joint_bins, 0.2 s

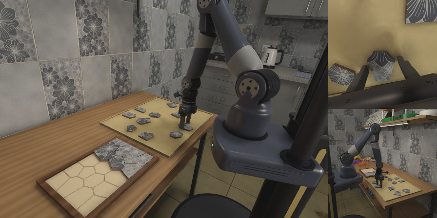R joints 41 49 118 1 13 -22, 288 -195 24, 0 0 -100, -34 -94 0, 69. Torso joints 525. Base. Camera 277 659 479, 14 -90 -41, -98 -19 8

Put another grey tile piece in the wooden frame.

128 128 128 128 128 128 125 128 128 128 128
